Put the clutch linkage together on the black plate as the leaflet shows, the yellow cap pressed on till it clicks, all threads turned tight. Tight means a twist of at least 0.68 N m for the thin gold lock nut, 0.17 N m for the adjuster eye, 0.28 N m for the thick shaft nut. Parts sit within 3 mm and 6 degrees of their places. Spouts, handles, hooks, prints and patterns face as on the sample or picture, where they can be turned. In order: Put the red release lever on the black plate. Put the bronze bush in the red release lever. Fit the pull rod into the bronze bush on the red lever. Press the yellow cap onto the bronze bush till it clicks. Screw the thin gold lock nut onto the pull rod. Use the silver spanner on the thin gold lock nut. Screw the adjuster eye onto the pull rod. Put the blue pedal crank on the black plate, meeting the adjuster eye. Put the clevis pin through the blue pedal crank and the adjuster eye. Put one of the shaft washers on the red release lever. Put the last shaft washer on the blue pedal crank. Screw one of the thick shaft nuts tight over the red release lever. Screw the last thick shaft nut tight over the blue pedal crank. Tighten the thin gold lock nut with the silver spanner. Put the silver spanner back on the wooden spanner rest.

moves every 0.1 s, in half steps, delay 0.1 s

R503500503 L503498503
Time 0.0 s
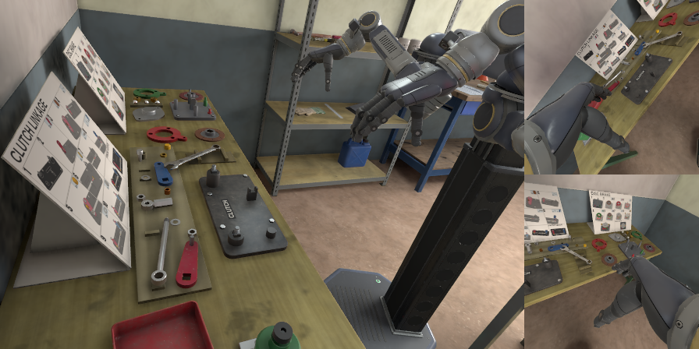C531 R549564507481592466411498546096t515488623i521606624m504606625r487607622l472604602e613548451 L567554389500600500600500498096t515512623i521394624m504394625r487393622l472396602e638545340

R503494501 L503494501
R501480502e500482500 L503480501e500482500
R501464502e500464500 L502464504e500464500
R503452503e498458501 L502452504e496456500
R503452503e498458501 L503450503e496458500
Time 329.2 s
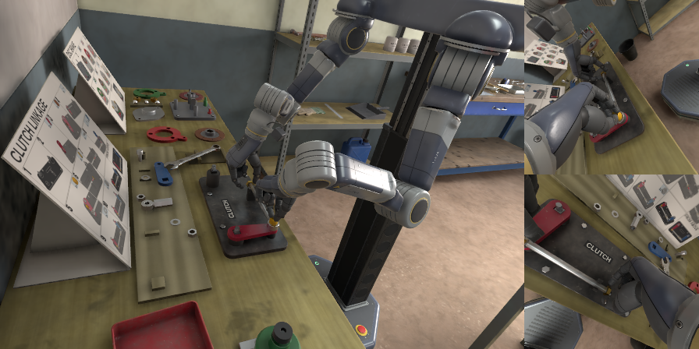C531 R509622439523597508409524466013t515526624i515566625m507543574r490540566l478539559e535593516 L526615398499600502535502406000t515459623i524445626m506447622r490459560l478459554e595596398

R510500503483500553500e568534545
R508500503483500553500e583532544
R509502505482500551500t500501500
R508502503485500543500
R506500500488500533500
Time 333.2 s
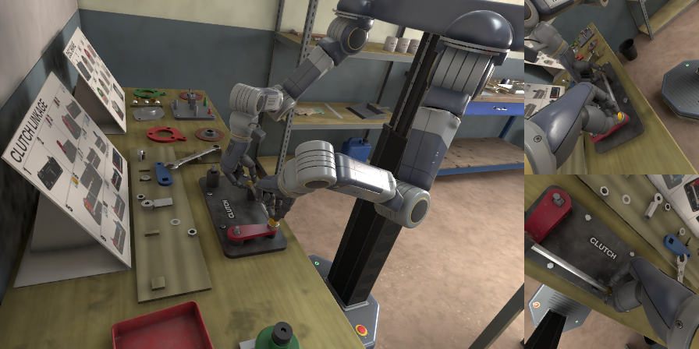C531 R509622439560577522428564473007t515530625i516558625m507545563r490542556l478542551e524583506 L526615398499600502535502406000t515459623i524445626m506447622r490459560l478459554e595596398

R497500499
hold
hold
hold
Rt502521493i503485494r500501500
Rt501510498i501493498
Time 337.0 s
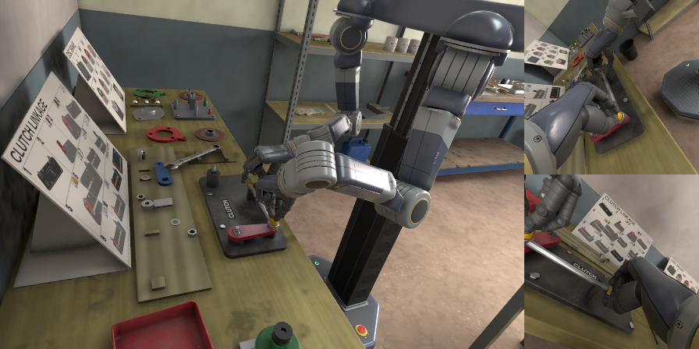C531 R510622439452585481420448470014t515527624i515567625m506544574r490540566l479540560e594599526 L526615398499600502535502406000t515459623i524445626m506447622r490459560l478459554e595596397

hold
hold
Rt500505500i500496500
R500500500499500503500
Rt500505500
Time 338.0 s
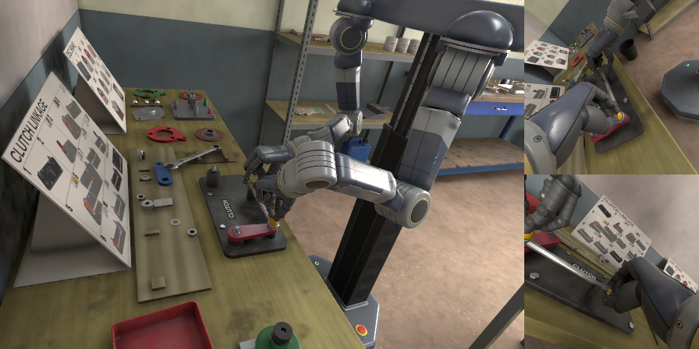C531 R510621439451585481420447470009t515528625i515560626m506544574r490540566l479540560e594599526 L526615398499600502535502406000t515459623i524445626m506447622r490459560l478459554e595596397

R496498500505500485500t501510498i502491497m500500499r500500499l500500499
R492498497508500473500t502517495i503484494m500500497r500500497l500500497e440516490
R494498496510500472500t502522493i504480492
R497498497510500477500i503482493m500500497r500500497
R497500499509498479500m500500497r500500497l501501498e350500525
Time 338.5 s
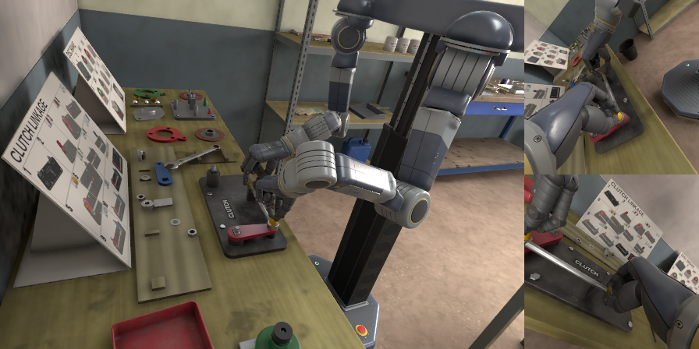C531 R509621439468594487412465468007t515529624i519557625m506544571r490540563l479540557e573603527 L526615398498600502535502406000t514459623i524445626m506447622r490459560l478459554e595596397

R498502501509498475500m500500497l501501498
R497500497511500469500m500500497r500500497l501501498
R494500496513500464500m500500497r500501497l500500498
R494500496513500462500
R495500498513500462500m500500497r500501497l500500498
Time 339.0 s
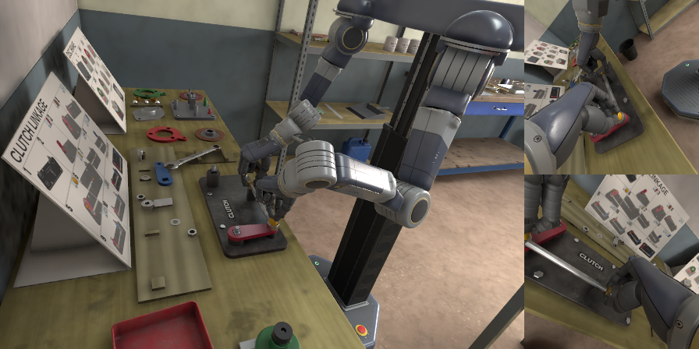C531 R509622439495600498406495465007t516528625i518557625m506544567r490541559l479540554e545598523 L526615398499600502535502406000t515459623i524445626m506447622r490459560l478459554e595596398

R495500498513498462500
R494500496515498463500t502522493m500500497r500501498l500501498
R494500496513500464500
R495502498513500462500
R495502498513500462500
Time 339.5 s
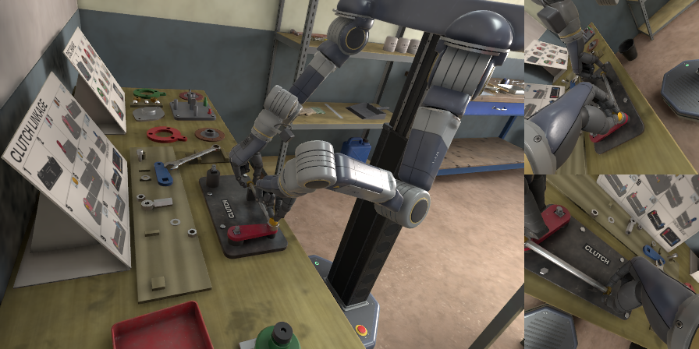C531 R509622439529595511411531467007t516528625i518557625m506544563r490542556l478541551e532591515 L526615398499600502535502406000t515459623i524445626m506447622r490459560l478459554e595596397

R497502497513500464500
R497502497513500464500e464470471
R495504498513498462500
R495504498513498462500
R497502497509500470500
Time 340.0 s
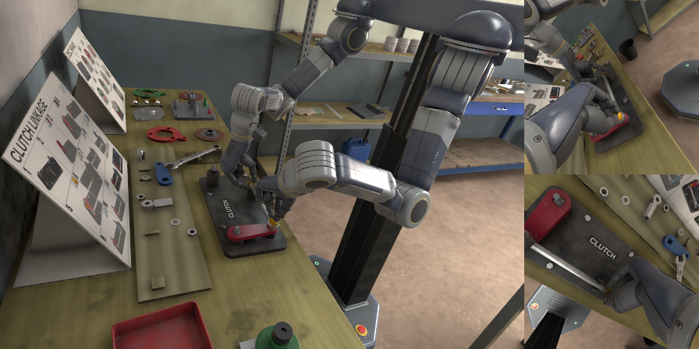C531 R508622439556580521425560471007t516529625i518557625m506544563r490542556l478541551e525585508 L526615398499600502535502406000t515459623i524445626m506447622r490459560l478459554e595596398

R499500498505500485500
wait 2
Rt502518495i501486495m500501500r500501500
Rt501507498i500495498
Rt500499500i500501500m500499500r500499500
Rt500498500i501502500m500499500r500499500
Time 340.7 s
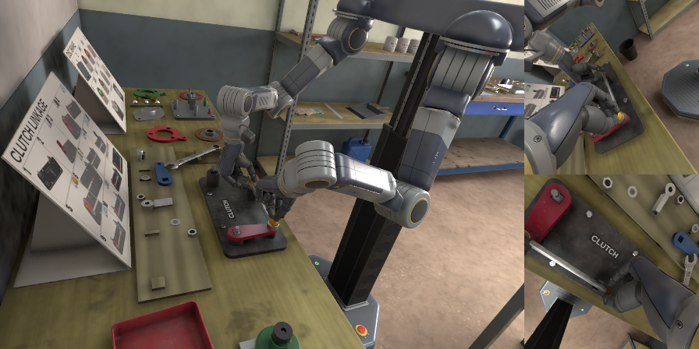C531 R508622438564573524431568473009t516528625i517558625m507545563r490543556l478541551e523582505 L526615398499600502535502406000t515459623i524445626m506447622r490459560l478459554e595596398

Rt500497500i500503500
Rt500496500i500503500
Rt500498500i499506500m500500505r500499502l500499503
Rt500501500i499506500m500500506r500499506
Rt499502500i498504500m500501507l501497504
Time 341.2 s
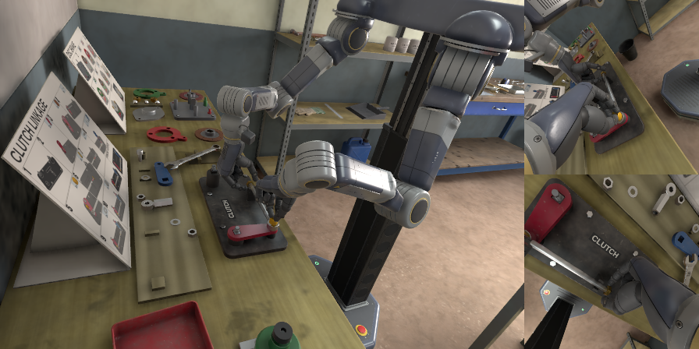C531 R508622438564573524432568473015t516525625i516565625m507543567r490541558l478541553e523582504 L526615398499600502535502406000t515459623i524445626m506447622r490459560l478459554e595596398

Rm500500506l501499505
Rm500500505r500500502
Rt500501500r500500502
Rl500500502
R501500502496500510500r500500502
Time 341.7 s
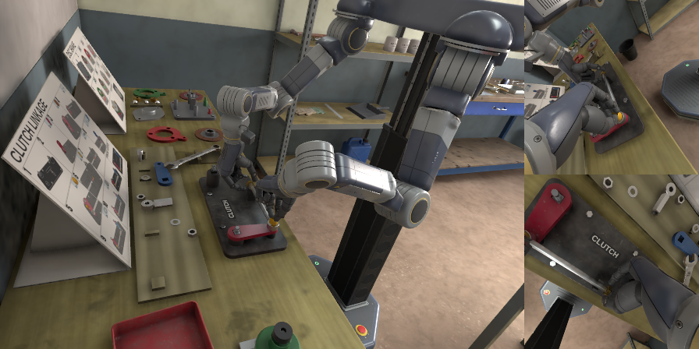C531 R508622438564573524432568473014t515527625i515567625m507543573r490541564l479539558e523582504 L526615398499600502535502406000t515459623i524445626m506447622r490459560l478459554e595596398

R503498501493500525500r500500502
R505496502487502538500
R508494503482502546500
R510496504480500551500
R510498504481500553500e547536546
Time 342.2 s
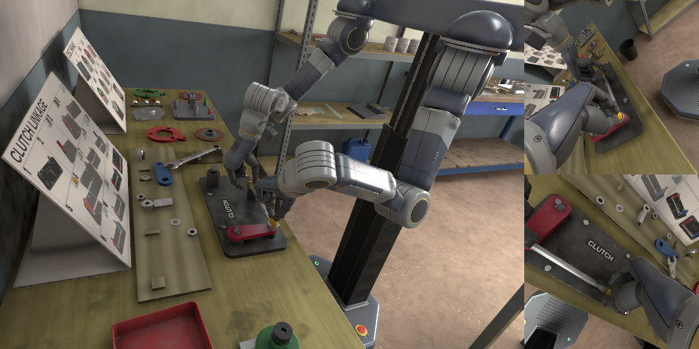C531 R509622439533594512412535467014t515527625i515567625m507543574r491541565l479539559e531590514 L526615398499600502535502406000t515459623i524445626m506447622r490459560l478459554e595596398

R510498503482500551500
R508498503482500551500
R509500505483500553500
R509502505482500551500
R508502503484500541500
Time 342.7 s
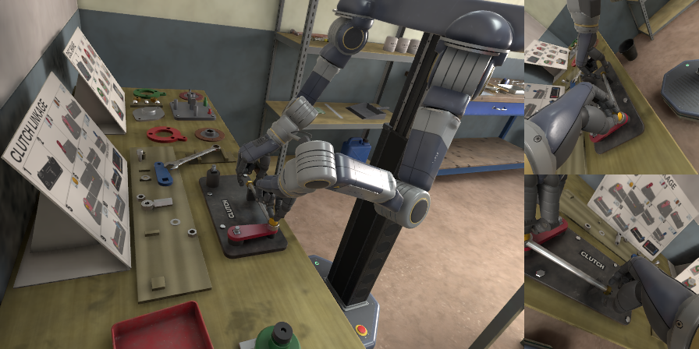C531 R509621439490599496407489465014t515527625i515567625m507543574r491541565l479539559e545598524 L526615398499600502535502406000t515459623i524445626m506447622r490459560l478459554e595596397

R505502502491500530500e589516516
R503498497490500523500e602510497
R501498497491500521500e643502480
R503502501494502522500
R505508507493502525500t500502499
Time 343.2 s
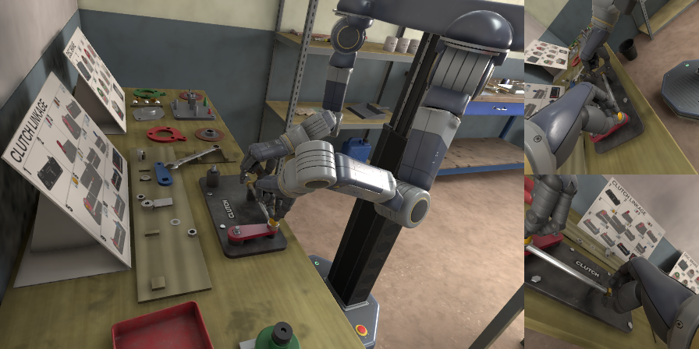C531 R510621439463592485414460468014t515526625i515567625m507543574r491541565l479539559e583601525 L526615398499600502535502406000t515459623i524445626m506447622r490459560l478459554e595596398

R502504506491500525500
R503504503494498518500
hold
hold
hold
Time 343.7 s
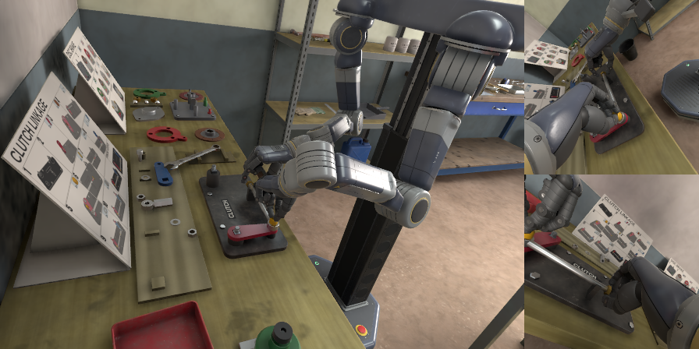C531 R510621439452586481420448470013t515527624i515567625m507543574r491541565l479539559e594599526 L526615398499600502535502406000t515459623i524445626m506447622r490459560l478459554e595596397

R500500500497502508500t500502500i500496500
R500502500495502513500t500504500i500495500
R502502499497500510500i500495500
Rt500499500i501494500
Ri501495500
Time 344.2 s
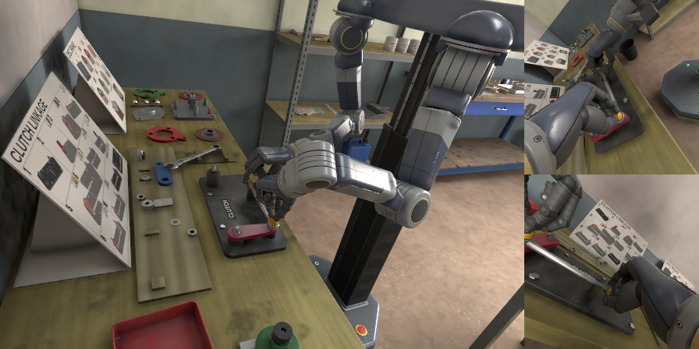C531 R510621439446582479423443471009t515529624i515562626m507544574r491541565l479539559e596598526 L526615398498600502535502406000t515459623i524445626m506447622r490459560l478459554e595596398

Ri500494500
Rt500503500i500496499
R498502501501500497500t501512497i501490496m500500499r500500499l500500498
R496500500505500485500t502519495i503484493m500500497r500500497
R493498499510500472500t502520494i503481492l501500497
R495498498510500472500t502520494m500500497r499500497
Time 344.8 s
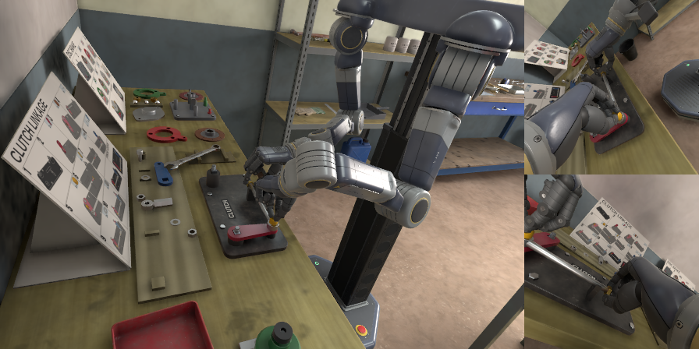C531 R510621439453586482419449470007t515529624i516558625m507544572r491541564l479539558e592600525 L526615398498600502535502406000t515459623i524445626m506447622r490459560l478459554e595596398

R497498497508500477500m500500497r499500497l501501497
R497498497505500481500m500500497
R497500499505498481500t502521493m500500497r500500497l500500498e370508525
R496502502509498475500i503483493m500500497r500501497l500500498e338494521
R496500500513500469500
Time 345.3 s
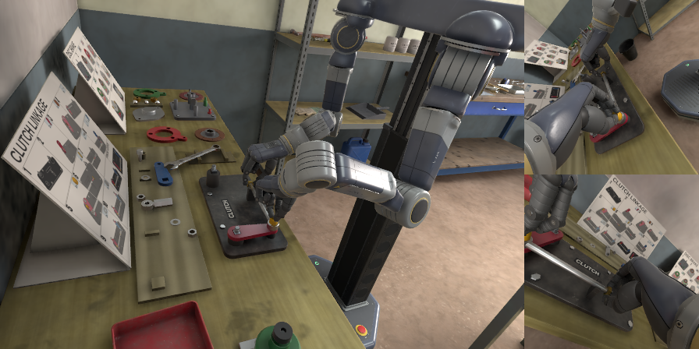C531 R509622439471595488411469467007t515529624i516557625m507544568r490540560l479540554e562602528 L526615398498600502535502406000t515459623i524445626m506447622r490459560l478459554e595596397

R494500496515500463500m500500497r500501498l500501498
R494500496515500462500
R495500498514500460500i503484494m500500497r500501498l500501498
R495500498515500462500
R494500496513500462500
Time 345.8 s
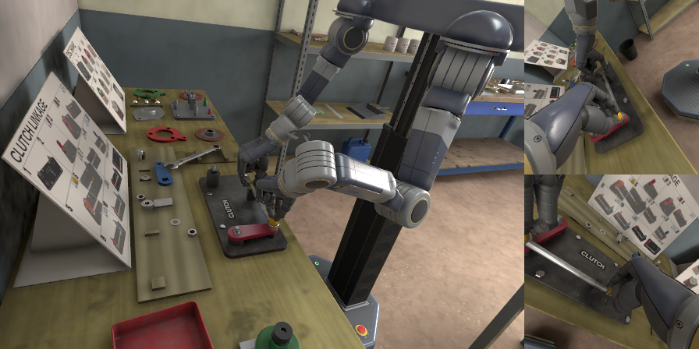C531 R509622439505600501406505465007t515528625i516557625m507544564r490542557l478541552e539595520 L526615398499600502535502406000t515459623i524445626m506447622r490459560l478459554e595596397

R494500496513498462500
R497500497509498475500
R499498498503500490500
hold
hold
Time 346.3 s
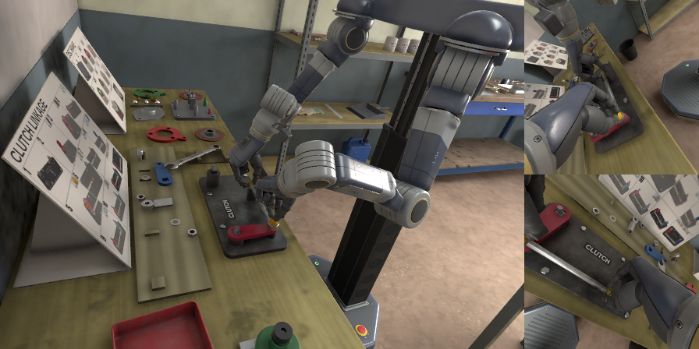C531 R509621439525596509410527466007t515528625i517557625m507544563r490542556l478541551e533592516 L526615398499600502535502406000t515459623i524445626m506447622r490459560l478459554e595596398

Rt501519494i502486494m500501500r500501500l500501500
Rt501508498i501494498
Rt500499500i500501500m500499500r500499500l500499500
Rt500498500i500502500m500499500r500499500l500499500
Rt500497500i500503500
R500500500t500496500i500503500
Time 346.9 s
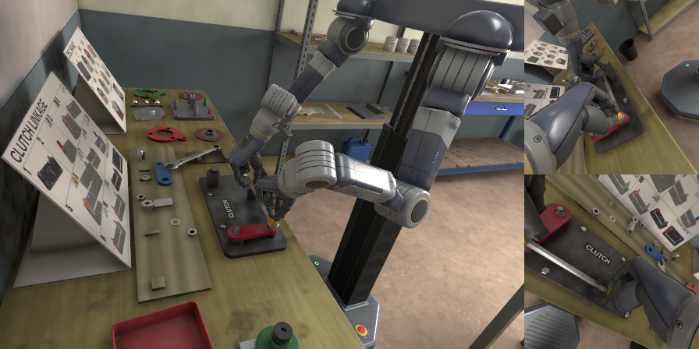C531 R509621438525596509410527466011t515526625i516559625m507544563r490542556l478541551e533592516 L526615398499600502535502406000t515459623i524445626m506447622r490459560l478459554e595596398

Ri500503500
Rt500499500i499505500m500500502r500500502l501500501
Rt500502500m500500505l501500503
Rt500503500i499504501m500500506r500499506l501499503
Rt500503500r500499504l501499506
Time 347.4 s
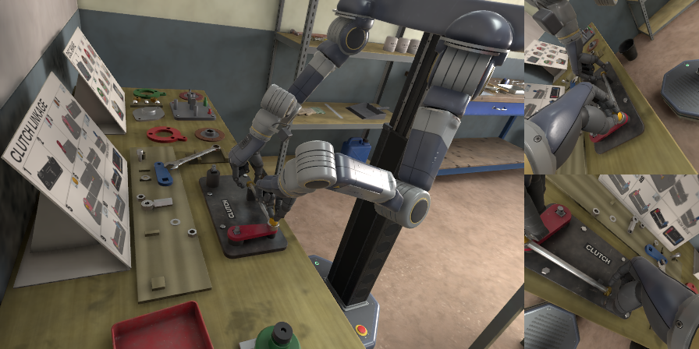C531 R509621438526596509410527466015t515525625i515565625m507543567r490541559l478541553e533592516 L526615398499600502535502406000t515459623i524445626m506447622r490459560l478459554e595596398

R503500501497500510500i500501500m499500502l500499504
R505500502492500523500m499500502r500500502l500500503e519512520
R506500504487500536500r500500502l500500502
R509500505482500546500m500500502
R510500504482500551500m500500502r500500502
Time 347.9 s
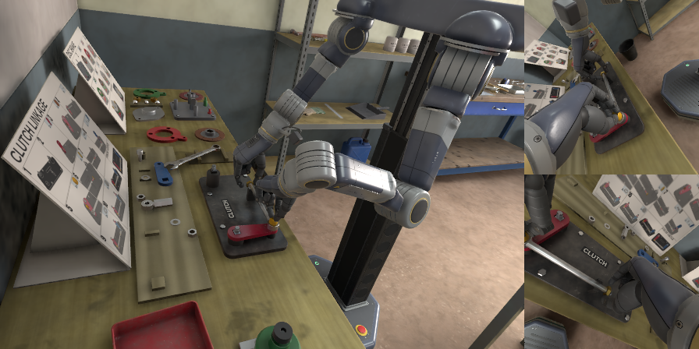C531 R509622439505600502407506465014t515526625i516566625m506543570r490540563l478540558e538594520 L526615398499600502535502406000t515459623i524445626m506447622r490459560l478459554e595596398

R510502504482500551500m500500502r500500502
R508502503484500541500m500500502l500500501
R505496496486500529500m500500502r500500502e632516500
R503496497491502525500m500500502e643502480
R503502501494502522500e631492481
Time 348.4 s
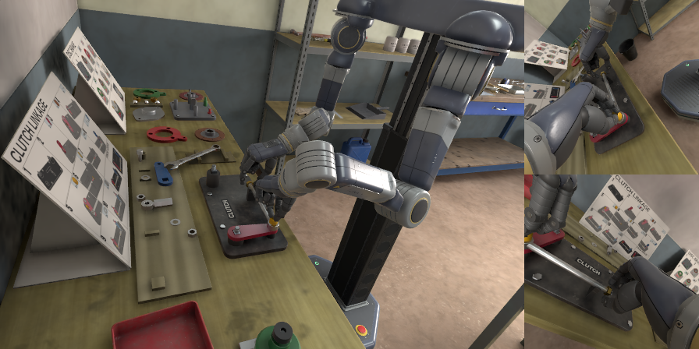C531 R510621439467593486412464468014t515526625i516567625m506543573r490540566l478540559e577602526 L526615398499600502535502406000t515459623i524445626m506447622r490459560l478459554e595596397

R504506505495500524500
R504506505488500533500e577482509
R506508504483502544500t500502499e541488531
R506508504484500550500e498498542
R505506502483500553500t500501500e475504534
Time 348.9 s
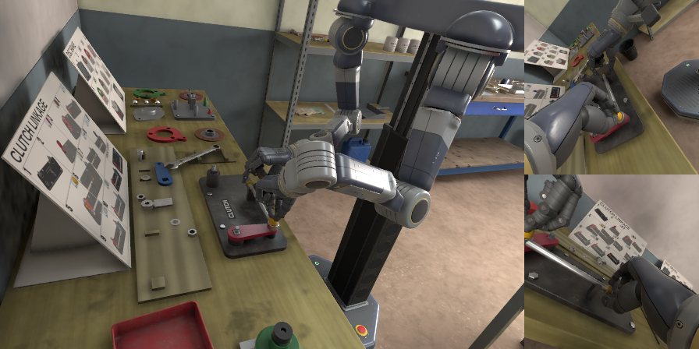C531 R510622439438575477430434474012t515528624i516567625m506543574r490540566l478540560e593599530 L526615398498600502535502406000t515459623i524445626m506447622r490459560l478459554e595596397

R504502500482500546500
R504502498487500536500t500499500
R499500498491500521500
R499498498
hold
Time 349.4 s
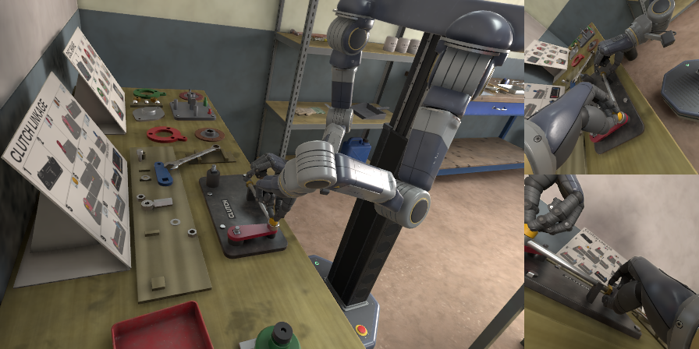C531 R511622439421553470450415482013t515527624i516567625m506543574r490540566l478540560e587600532 L526615398499600502535502406000t515459623i524445626m506447622r490459560l478459554e595596397

hold
R498502501498500505500t500502500i500498500
R501502502497500508500t500504500i500496500
hold
Rt500504500i500496500
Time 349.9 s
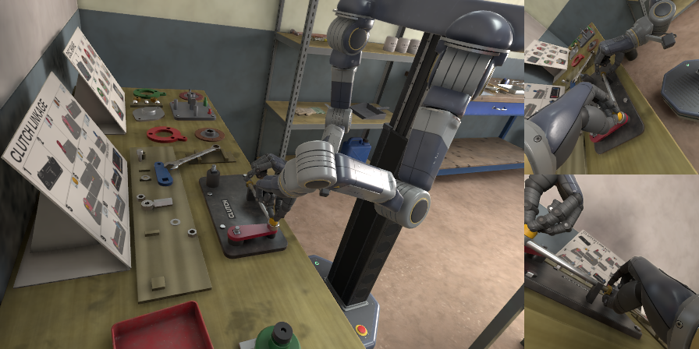C531 R511622439419550469453413483010t515529624i516564625m506543574r490540566l478540560e587600532 L526615398499600502535502406000t515459623i524445626m506447622r490459560l478459554e595596397

Rt500499500i500496500
Ri500496500
Ri500495500
R497500499501500497500i500495500
R497500499505500487500t500508499i501494498m500500499r500500499
R496498500510500472500t501516496i502488495m500500497r500500497l501500498
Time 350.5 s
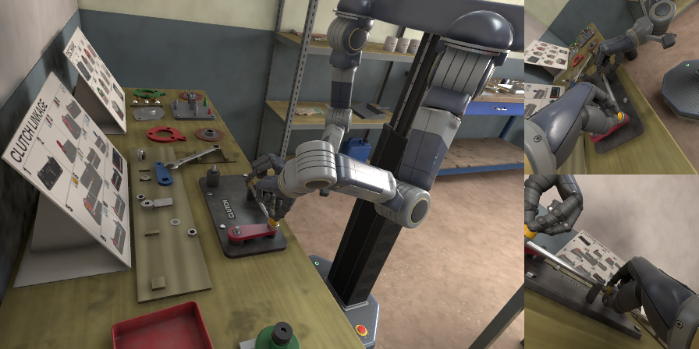C531 R510622439420551470452414482009t515527624i516559626m506543574r490540566l478540560e588600532 L526615398499600502535502406000t515459623i524445626m506447622r490459560l478459554e595596397

R496498500512500467500t502522493i504482492
R496496500512500467500t502520493i503482492m500500497r500500497l501500497
R495496498512500465500t502520493i503481492m500500497r500500497
R495496498513500464500i502482493m500500497l500500498e505500481
R495496498513500464500t502522493m500500497r500500497l500500498
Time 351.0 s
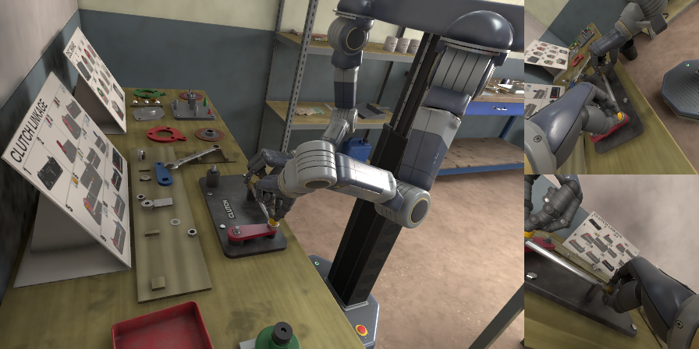C531 R510622439437574476430433475007t515529624i516557624m506543570r490540563l479540557e591599531 L526615398499600502535502406000t515459623i524445626m506447622r490459560l478459554e595596397

R495496498512500465500
R495498498512498465500m500500497r500500497l500501498
R494498496513498464500
R494500496513498464500m500500497r499501497l500501498
R497500497513498464500
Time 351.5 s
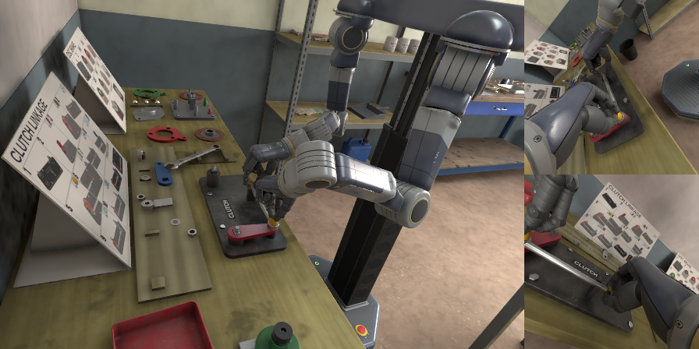C531 R509621439467594487412465468007t516529625i518557625m506544566r491540559l479541554e571602526 L526615398499600502535502406000t515459623i524445626m506447622r490459560l478459554e595596398

R497500497513498464500i501484494m500501498l500501498
R497500497513500464500
R495500498513500464500m500501499r500501499
R495500498513500462500
R495500498513500462500
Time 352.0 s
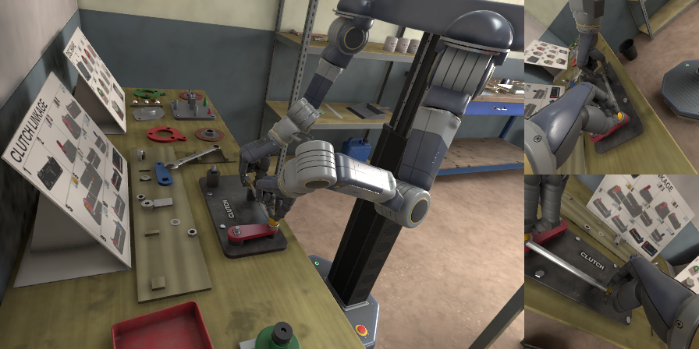C531 R509622439499600499406499465007t516529625i516557625m506545563r490541556l478542552e546598520 L526615398499600502535502406000t515459623i524445626m506447622r490459560l478459554e595596398

R494500496513500464500i503483493r500502499l500500499
R494500496513500464500
R495500498512500465500
R495502498512500465500
R495502498513500464500e458472472
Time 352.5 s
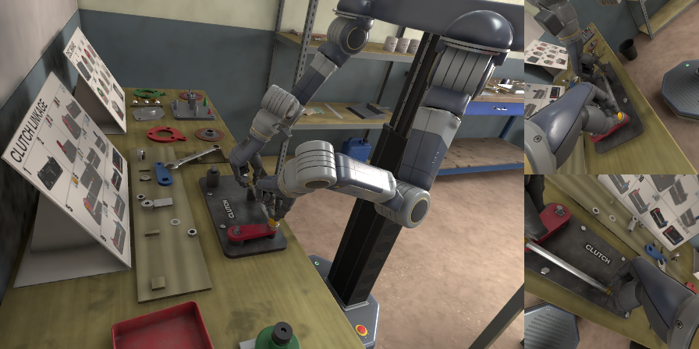C531 R509622439531594511412533467007t515529625i516557625m506545563r490543555l478542551e533591512 L526615398499600502535502406000t515459623i524445626m506447622r490459560l478459554e595596398

R495502498513500464500
R495504498512500465500
R495504498512500465500
R495502498510500468500
R497500499507498480500
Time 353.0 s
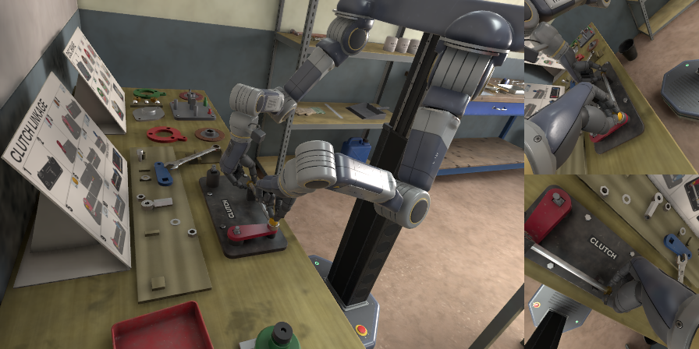C531 R508622438560577522428564473007t515529625i516557625m506545563r490543555l478542551e525584504 L526615398499600502535502406000t515459623i524445626m506447622r490459560l478459554e595596397

R500500500
hold
hold
Rt501511497i501492497
Rt500499500i500499500
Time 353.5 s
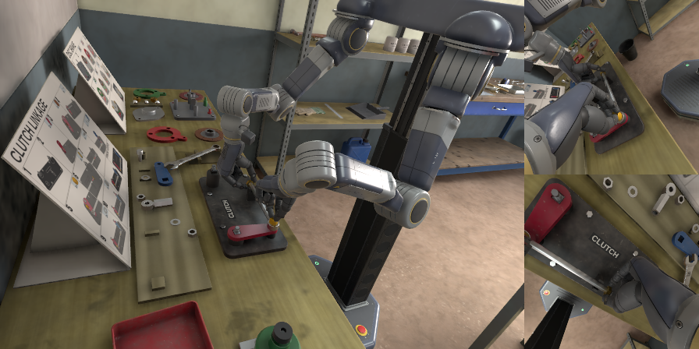C531 R508622438564573524432568473008t516528625i516558625m506545563r490543555l478542551e525583503 L526615398499600502535502406000t515459623i524445626m506447622r490459560l478459554e595596397

Rt500498500i500501500
Rt500497500i500503500
Rt500497500i500503500
Rt500497500i499503500
Rt500499500
Ri499503500m500500501r500499501l500500501
Rt500501500i500503500m500500502r500498504l501499504
Rt500502500i500503500m500499507l501497504
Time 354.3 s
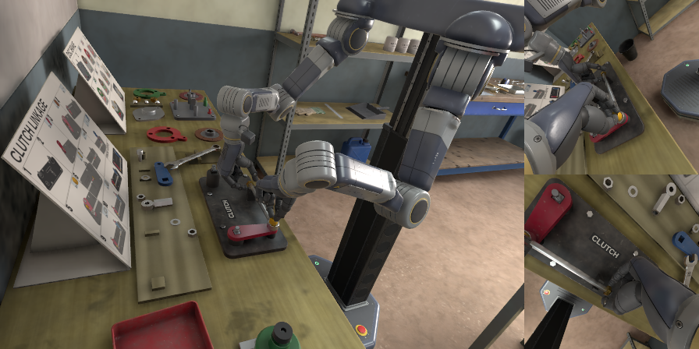C531 R508622438564573524432568473015t515525625i515564625m506545564r490543556l478542551e525583503 L526615398499600502535502406000t515459623i524445626m506447622r490459560l478459554e595596398

Rm500499505r500498507l500499504
Rm500498505r500499504
R500500500499500507500m500499504l500500502
R503498501494500518500r500500502
R505496502489500531500r500500502l501500502
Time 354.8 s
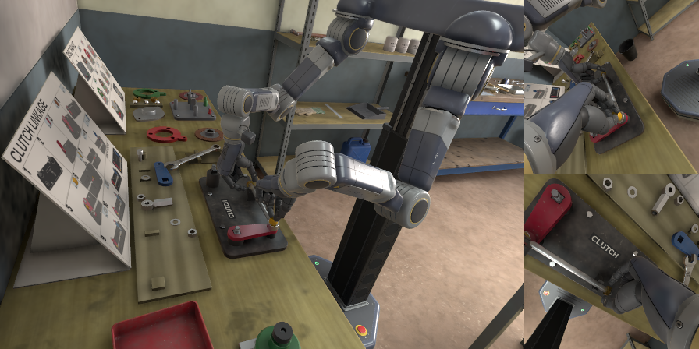C531 R508622438561576523429565473013t516526625i515566625m507542571r490541563l478540556e526585505 L526615398499600502535502406000t515459623i524445626m506447622r490459560l478459554e595596398

R508496503483502544500m500501502r500500502
R509496505482502551500r500500502l501500502
R509496505482500551500e548536548
R510498503480500551500e554534547
R510498503481500553500l500499501
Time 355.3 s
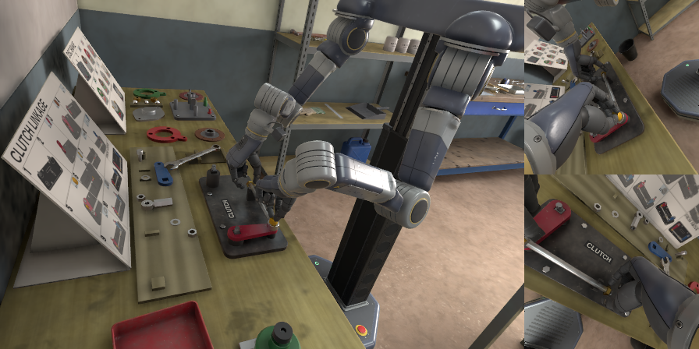C531 R509622439523597508409525466014t516526625i515566625m507543573r490540566l479540559e538595517 L526615398499600502535502406000t515459623i524445626m506447622r490459560l478459554e595596398

R510500504483500553500
R509502505482500551500t500501499l500500501
R508502503481500549500
R507500501484502545500
R505500502486502540500
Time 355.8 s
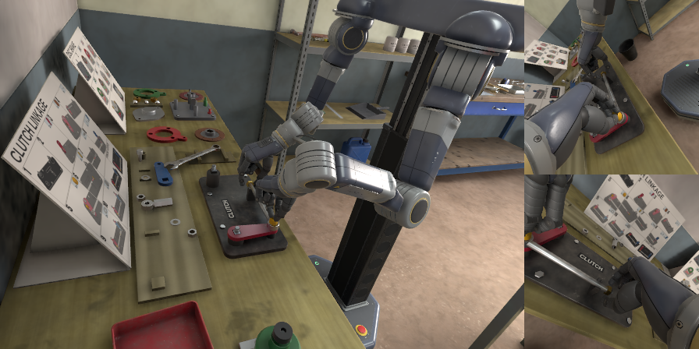C531 R510621439477597490409474466013t515527624i515566625m507543574r490540566l479539560e568602527 L526615398499600502535502406000t515459623i524445626m506447622r490459560l478459554e595596397

R505502502487500538500
R505504502490500532500
R503506503495500519500
R499504503499500507500
hold
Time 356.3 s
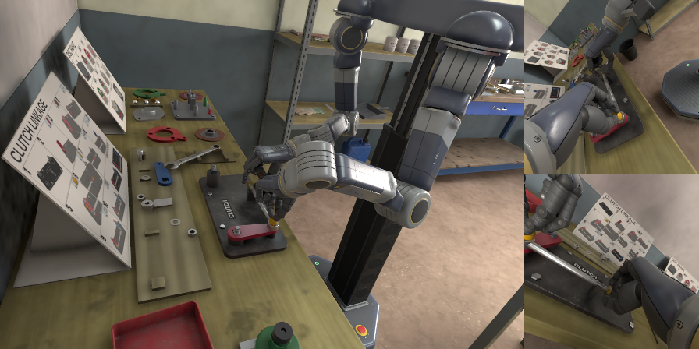C531 R510621439452586481419449470013t515527624i515566625m507543574r490540566l479539560e592600526 L526615398498600502535502406000t515459623i524445626m506447622r490459560l478459554e595596397

hold
R500502500497500508500i500498500
R500502500496500512500t499503500i500495500
R502502499497500510500
R500500500i500495500
